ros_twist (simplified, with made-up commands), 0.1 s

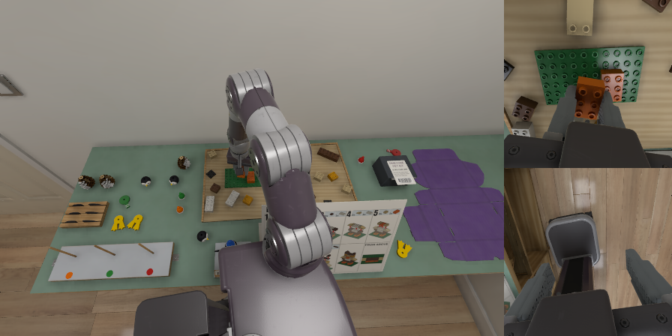R 306 -166 239, 0 0 -100, 0 -100 0, 94. L -10 575 74, 1 0 -100, 94 -33 1, 31. Base. Head 81 57. Camera -50 72 867, 9 54 -84, 99 -16 0

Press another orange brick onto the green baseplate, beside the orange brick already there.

right_twist: {linear: {x: -0.003, y: 0.000, z: 0.001}, angular: {x: 0.00, y: 0.00, z: 0.00}}
right_gripper: {position: 0.094}
left_twist: {linear: {x: -0.071, y: -0.013, z: -0.070}, angular: {x: 0.06, y: 0.01, z: 0.52}}
left_gripper: {position: 0.021}
cmd_vel: {linear: {x: 0.000, y: 0.000}, angular: {z: 0.00}}
head: {pan: 0.00, tilt: 0.00}
